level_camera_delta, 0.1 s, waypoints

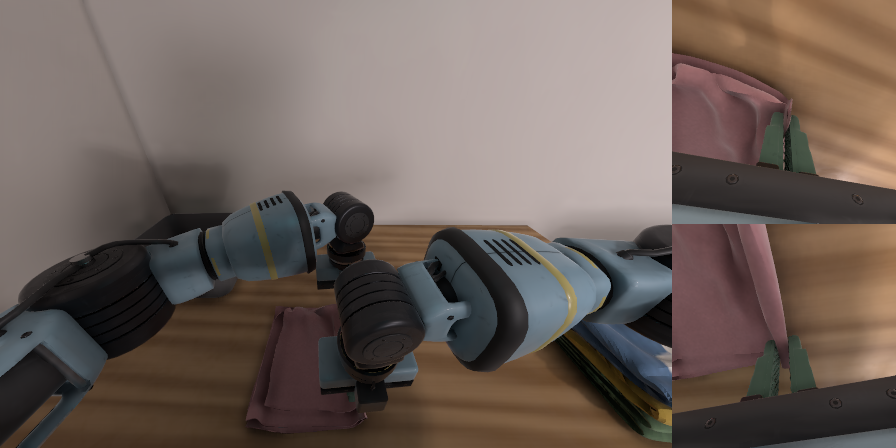R 34 382 165, -1 99 11, 100 0 9, 12. L 20 383 318, 1 100 -5, 100 0 9, 4. Base. Head 0 30. Camera 1184, 0 50 87, 100 0 0

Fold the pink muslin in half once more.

R498496500500500500495 L498496500500500500496 B500500500 E501498
